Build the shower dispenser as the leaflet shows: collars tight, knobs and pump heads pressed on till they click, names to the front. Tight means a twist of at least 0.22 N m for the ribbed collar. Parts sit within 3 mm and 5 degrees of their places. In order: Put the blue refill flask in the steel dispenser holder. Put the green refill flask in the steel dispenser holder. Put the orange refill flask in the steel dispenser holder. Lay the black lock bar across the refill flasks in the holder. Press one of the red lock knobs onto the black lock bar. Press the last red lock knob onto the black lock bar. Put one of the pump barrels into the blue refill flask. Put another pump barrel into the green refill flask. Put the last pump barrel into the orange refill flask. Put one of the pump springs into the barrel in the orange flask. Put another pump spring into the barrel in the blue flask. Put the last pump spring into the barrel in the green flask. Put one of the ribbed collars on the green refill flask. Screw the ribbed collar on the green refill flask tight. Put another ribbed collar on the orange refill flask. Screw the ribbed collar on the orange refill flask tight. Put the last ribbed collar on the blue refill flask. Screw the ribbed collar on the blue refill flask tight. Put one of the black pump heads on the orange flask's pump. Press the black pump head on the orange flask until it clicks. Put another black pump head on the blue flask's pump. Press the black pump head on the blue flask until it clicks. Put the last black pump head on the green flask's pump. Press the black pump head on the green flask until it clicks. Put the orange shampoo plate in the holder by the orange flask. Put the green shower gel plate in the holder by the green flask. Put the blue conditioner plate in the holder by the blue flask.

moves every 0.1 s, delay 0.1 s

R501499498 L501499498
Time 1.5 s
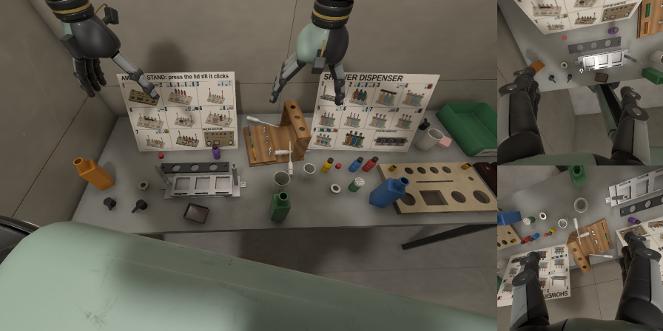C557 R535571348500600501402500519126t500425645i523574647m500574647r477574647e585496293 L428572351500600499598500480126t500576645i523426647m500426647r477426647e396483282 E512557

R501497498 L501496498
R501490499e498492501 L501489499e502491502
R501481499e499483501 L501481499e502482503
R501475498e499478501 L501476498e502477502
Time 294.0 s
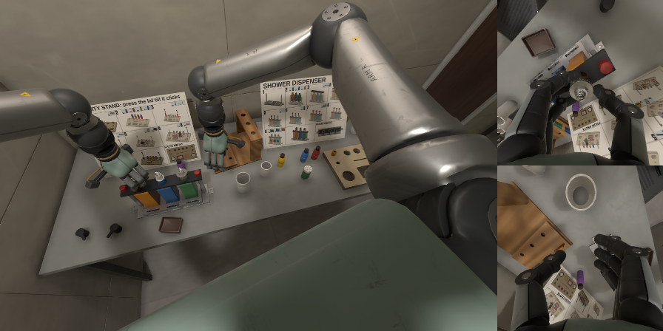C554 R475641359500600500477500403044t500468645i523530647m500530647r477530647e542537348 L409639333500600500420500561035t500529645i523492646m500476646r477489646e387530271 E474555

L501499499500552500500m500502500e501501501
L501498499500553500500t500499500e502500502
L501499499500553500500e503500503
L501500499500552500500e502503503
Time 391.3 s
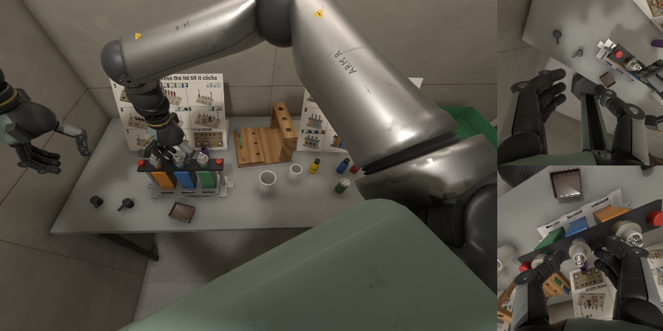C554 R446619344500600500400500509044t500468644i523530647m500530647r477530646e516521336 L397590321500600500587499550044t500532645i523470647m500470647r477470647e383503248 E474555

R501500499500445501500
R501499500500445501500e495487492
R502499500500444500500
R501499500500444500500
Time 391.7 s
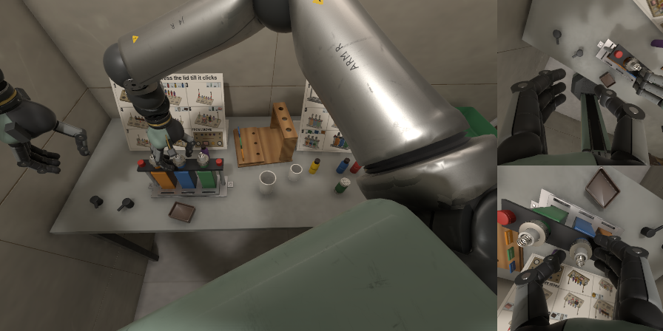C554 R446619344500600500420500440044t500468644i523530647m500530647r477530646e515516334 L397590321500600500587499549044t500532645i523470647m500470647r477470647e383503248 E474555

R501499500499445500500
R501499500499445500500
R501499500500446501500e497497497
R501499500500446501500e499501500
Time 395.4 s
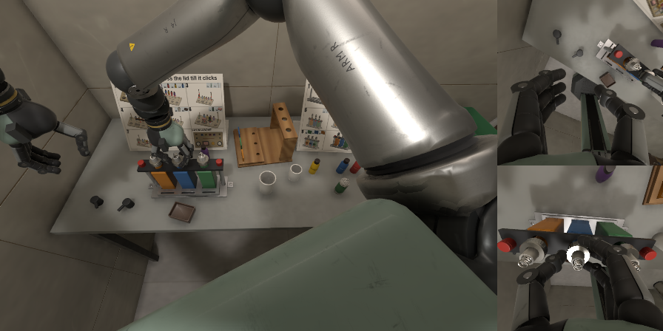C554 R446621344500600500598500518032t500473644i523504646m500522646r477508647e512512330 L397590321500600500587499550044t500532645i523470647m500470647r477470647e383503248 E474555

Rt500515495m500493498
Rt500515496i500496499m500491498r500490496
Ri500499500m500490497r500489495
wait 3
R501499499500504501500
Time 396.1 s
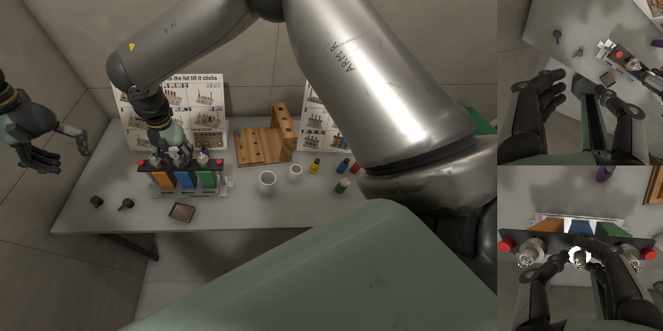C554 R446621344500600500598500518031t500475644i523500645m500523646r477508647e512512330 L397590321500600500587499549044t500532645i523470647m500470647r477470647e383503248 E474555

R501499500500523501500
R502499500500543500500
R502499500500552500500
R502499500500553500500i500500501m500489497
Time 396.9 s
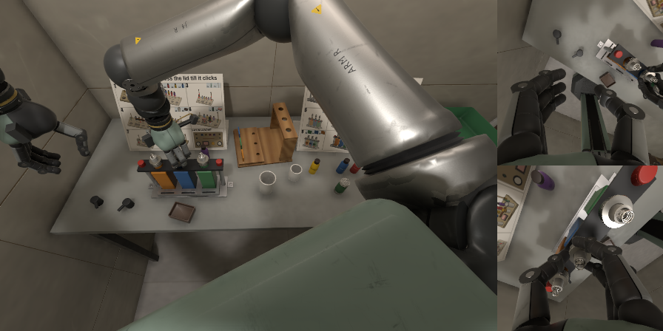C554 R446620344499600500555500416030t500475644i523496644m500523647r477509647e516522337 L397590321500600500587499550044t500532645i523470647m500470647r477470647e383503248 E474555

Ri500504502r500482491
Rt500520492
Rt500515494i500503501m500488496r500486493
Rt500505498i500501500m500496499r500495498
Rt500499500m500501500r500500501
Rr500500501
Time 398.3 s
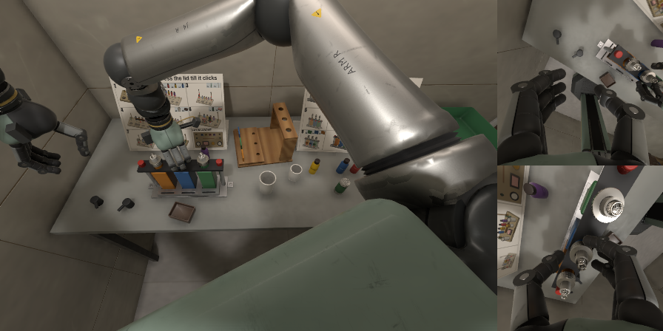C554 R446620344500600500551500414054t500464644i523523645m500536646r477531645e516522337 L397590321500600500587499549044t500532645i523470647m500470647r477470647e383503248 E474555

Ri500508501r500500501
Rt500502500i500499501m500497500
Rt500503500m500497500r500497501
Rm500497500
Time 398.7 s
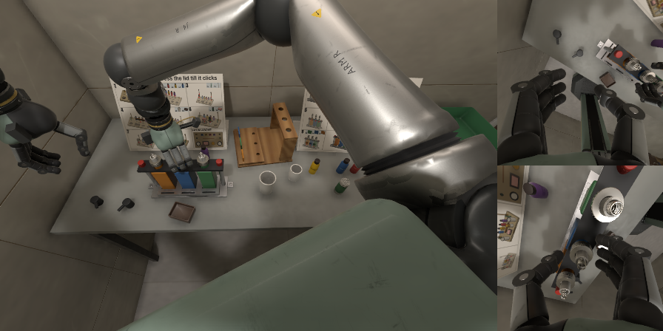C554 R446620344500600500551500414050t500466644i523531646m500533646r477531646e516522337 L397590321500600500587499549044t500532645i523470647m500470647r477470647e383503248 E474555

Rt500503500m500497500
Rm500497500
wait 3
R501488499 L496509500500499501500t500499500m500501500r500501500
R503475500e502484495 L490521501499498501500t500495500i500502500m500503500r500503500
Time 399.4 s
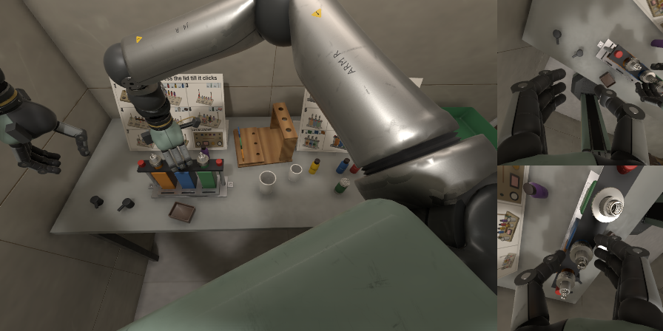C554 R446620344500600500551500414045t500468645i523530646m500530646r477530647e517521336 L396590321500600500587500550044t500532645i523470647m500470647r477470647e383504249 E474555

R510467504 L483532502499498501500t500499500i500501500m500501500r500501500
R519466508 L479539503499498501500i500501500
R532475514 L477544504499497502500
R544487519 L478545505500497502500
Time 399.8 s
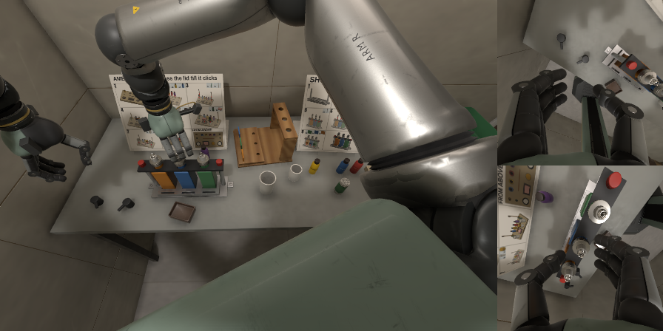C554 R451606347499600500551501414045t500468645i523530646m500530646r477530647e526512337 L388606322499600498585502553041t500530645i523471647m500471647r477471647e381513254 E474555

R549496522 L478545505500498502500
R547501521 L477543504500498502500e496531513
R544512519 L476545503500497502500e497536515
R539522516 L476545503500497502500e497539513
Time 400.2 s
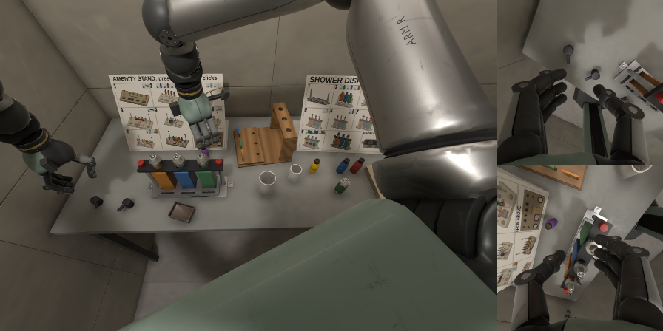C554 R471606357499600500551501414045t500468645i523530646m500530646r477530647e544512341 L377626324497600497583504556041t500530645i523471647m500471647r477471647e378526258 E474555

R534528514 L477542503500498502500e501536515
R531530513 L479540503500498502500e502534512
R522525509 L487530502500498502500e503529510
R514516505 L495519500e503519507
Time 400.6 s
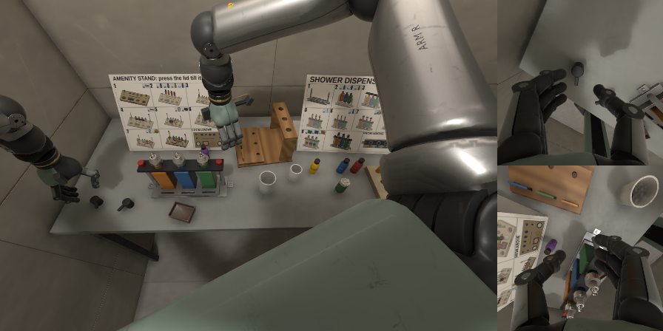C555 R485618363500600500551500414045t500468645i523530646m500530646r477530647e553518344 L368644326495600496581507559042t500530645i523471647m500471647r477471647e378540262 E474555

R508509501 L498510499e503510505
R504504500e498501501 L499504498e503506503
L500501499
hold
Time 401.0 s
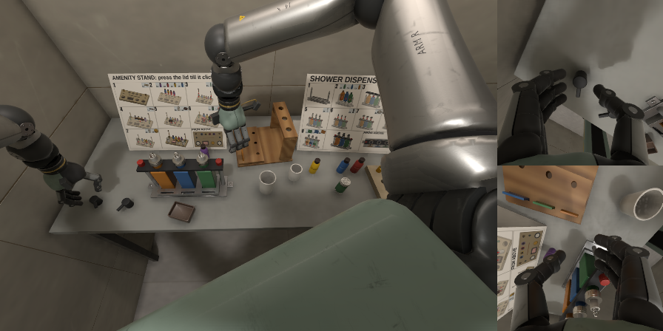C554 R488622365500600500551500414045t500468645i523530646m500530646r477530647e554519345 L366649326494600496580507559042t500530645i523471647m500471647r477471647e378542263 E474555

hold
L501498499
L501500499
L501510498500502500500
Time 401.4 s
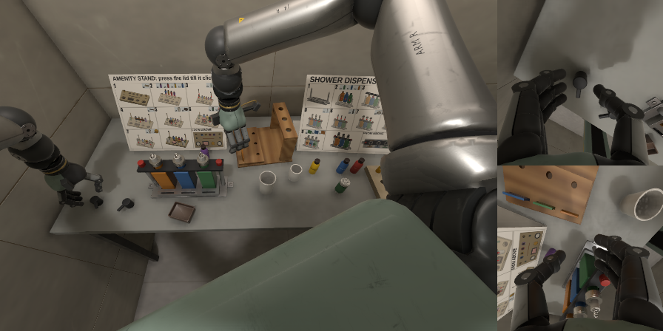C555 R488622365500600500551500414045t500468645i523530646m500530646r477530647e554519345 L366649326494600496580507559042t500530645i523471647m500471647r477471647e378542263 E474555

L502520498500504500500
L501522499
L501520499
L501511499
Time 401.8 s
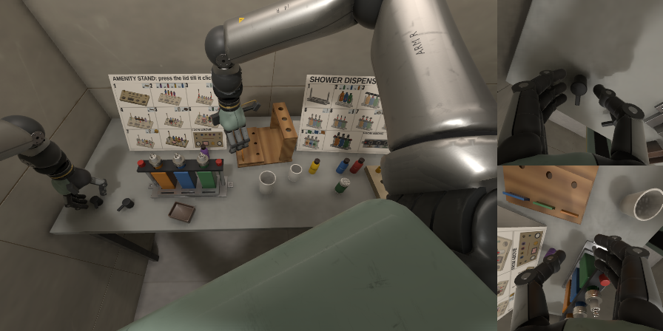C554 R488622365500600500551500414045t500468645i523530646m500530646r477530647e554519345 L367657326494600496582507556042t500530645i523471647m500471647r477471647e380548265 E474555

hold
hold
hold
hold
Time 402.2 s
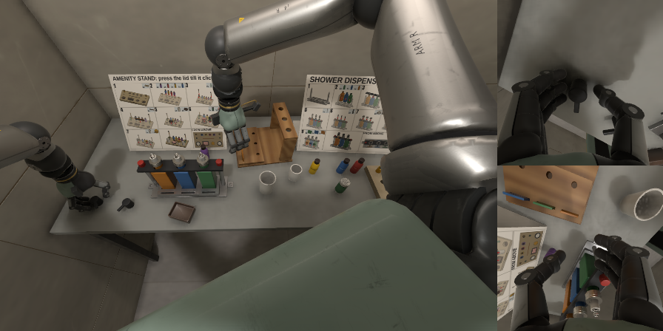C554 R488622365500600500551500414045t500468645i523530646m500530646r477530647e554519345 L367659326494600496582507556042t500530645i523471647m500471647r477471647e379548265 E474555

L500499499
hold
L500499499
hold
hold
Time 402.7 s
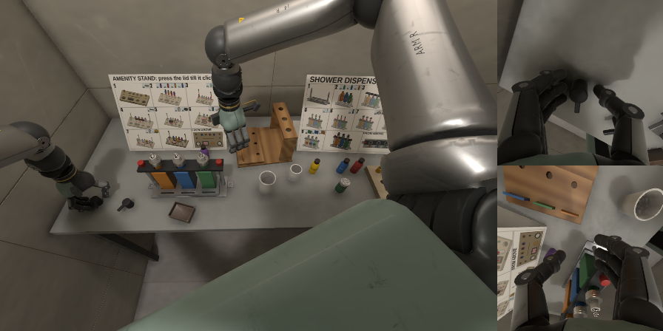C554 R488622365500600500551500414045t500468645i523530646m500530646r477530647e554519345 L366659326494600496582507556041t500530645i523471647m500471647r477471647e380548265 E474555

Lt500499500i500502500m500502500r500502500
Lt500495500i500505500m500505500r500505500
Lt500492500i500508500m500509500r500508500
Lt500489500i500510500m500511500r500510500
Lt500488500i500511500m500511500r500511500
Lt500499500i500501500m500501500r500501500
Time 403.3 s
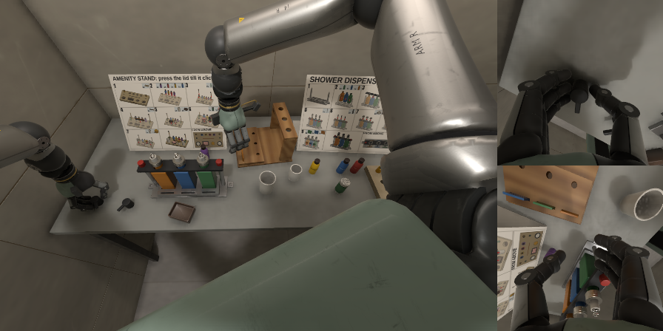C554 R488622365500600500551500414045t500468645i523530646m500530646r477530647e554519345 L366659326494600496582507556023t500521645i523481647m500481647r477482647e380548265 E474555

Lt500496498i500501499m500503498r500501499
Lt500491496i500502498m500506497r500503498
Lt500486495i500506498m500508497r500506498
Lt500488495
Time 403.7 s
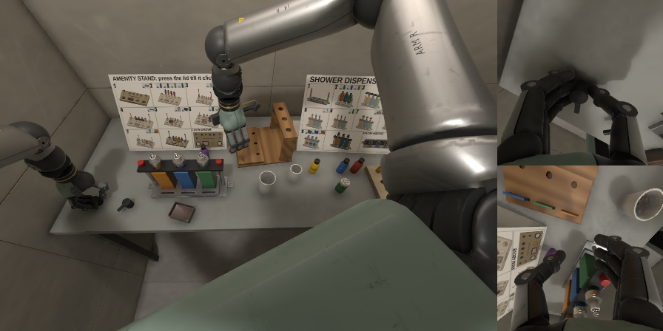C554 R488622365500600500551500414045t500468645i523530646m500530646r477530647e554519345 L366659326494600496582507556021t500518644i523484645m500480647r477485645e380548265 E474555

Lt500489496i500504499m500512497r500505499
Li500503499m500514496
hold
L501497499t500494499i500499501m500512497r500502500
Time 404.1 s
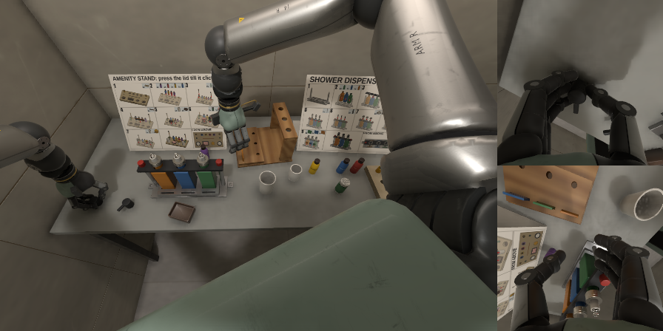C554 R488622365500600500551500414045t500468645i523530646m500530646r477530647e554519345 L366659326494600496582507556020t500517643i523488644m500479647r477486645e380548265 E474555

L502488499500501500500
L504476500r500502499
L511466502500503500500t500492497i500501500r500503499
L519460504500505500500
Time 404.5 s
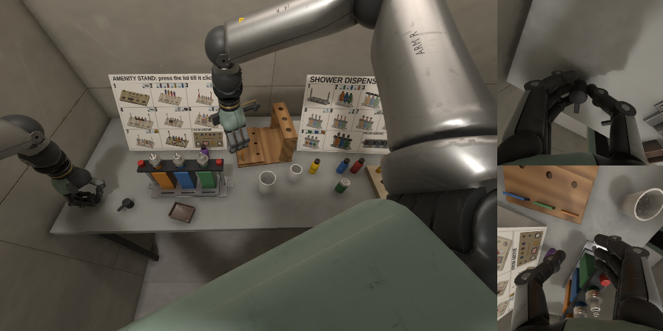C554 R488622365500600500551500414045t500468645i523530646m500530646r477530647e554519345 L368650327494600496584507554020t500518645i523487645m500480647r477486645e379543263 E474555

L525458506500506500500
L529458507500507500500
L533461508500508500500t500491497m500512496
L536464509499509499500t500489496i500501500m500513496r500504499
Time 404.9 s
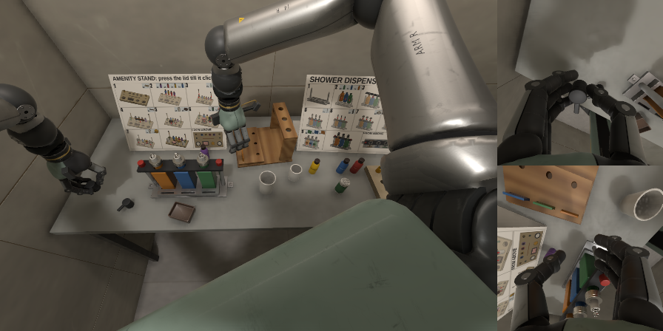C554 R488622365500600500551500414045t500468645i523530646m500530646r477530647e554519345 L380633330493600498589507545020t500518644i523488645m500480647r477486645e380532263 E474555

L538467509499510499500
L540470510500510500500i500502500
L541471511500510500500t500492497i500499500m500512496r500502499e523475515
L541471510500510500500i500499500e526473515
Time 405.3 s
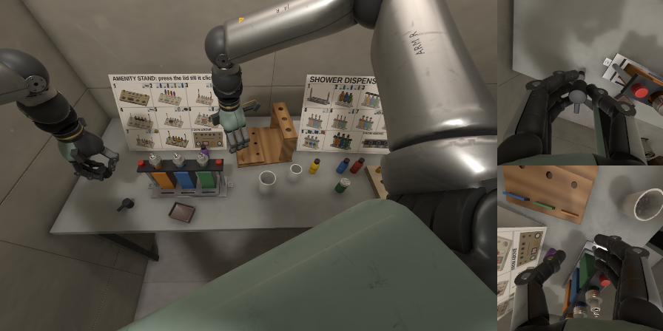C554 R488622365500600500551500414045t500468645i523530646m500530646r477530647e554519345 L397619335493600498595507531020t500518644i523489645m500480647r477487646e387523268 E474555

L541470510500510500500
L541470510500510499500e526480514
L540471510500511500500e530476513
L540474510500511500500e530481513
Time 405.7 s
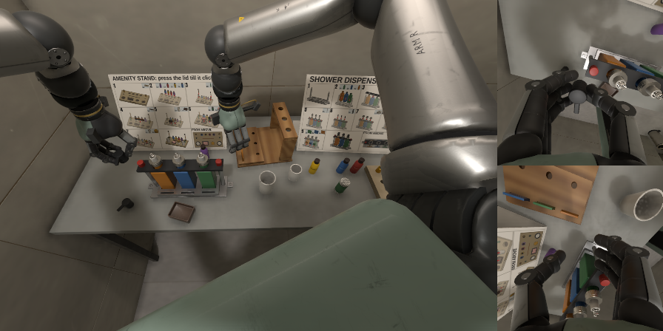C554 R488622365500600500551500414045t500468645i523530646m500530646r477530647e554519345 L415607340493600499599507516020t500518644i523488645m500480647r477486645e398512272 E474555

L540485510500510500500
L537497510500509500500
L523509505499506500500
L508514501500502499500
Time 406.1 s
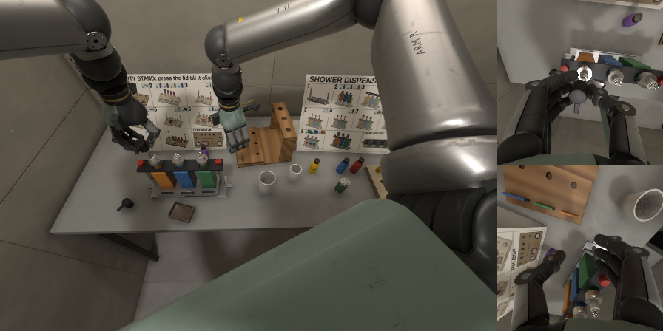C555 R488622365500600500551500414045t500468645i523530646m500530646r477530647e553519345 L429604344492600499600508503020t500518644i523488645m500480647r477486645e407510278 E474555

L500511499
L499505498
hold
hold
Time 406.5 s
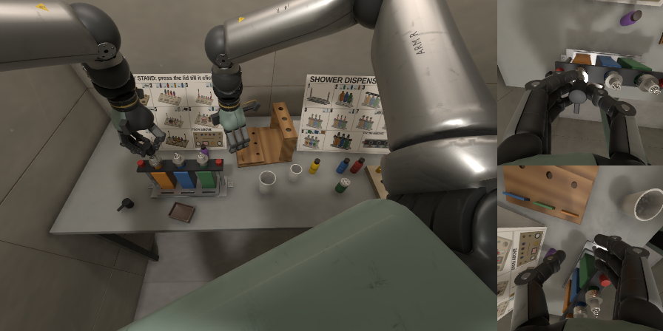C554 R488622365500600500551500414045t500468645i523530646m500530646r477530647e554519345 L430608344493600500600507503020t500518644i523488645m500480647r477486645e407512279 E474555

hold
L499500498501500503500
L498502498
L497504498501501495500
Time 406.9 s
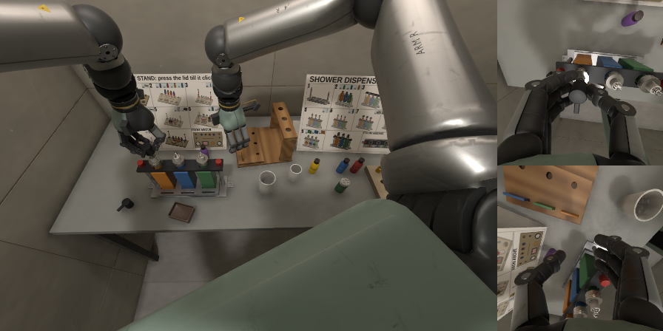C555 R488622365500600500551500414045t500468645i523530646m500530646r477530647e554519345 L429608344491600501600509503020t500518644i523488645m500480647r477486645e407512279 E474555

L494507498501501487500
L493508498501500488500m500513496r500503499
L495508498500500493500t500492498
L499505498500500497500
